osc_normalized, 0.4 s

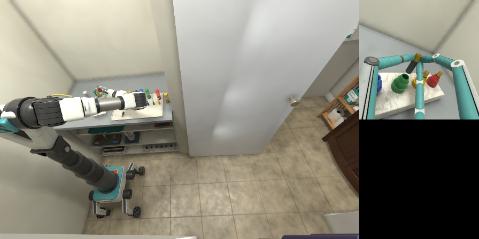R 567 -15 125, 35 93 -10, 94 -35 1, 9, tips 0 -17 200, 6 5 201, -5 5 201. Base. Camera -407 -776 998, 59 7 -81, -2 -100 -9

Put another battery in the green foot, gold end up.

[0.002, -0.001, -0.020, 0.009, -0.002, 0.000, 1.00, 0.000, 0.000, 0.000, 0.000, 0.000, 0.000, 0.000, 0.000, 0.000, 0.000, 0.000, 0.000]
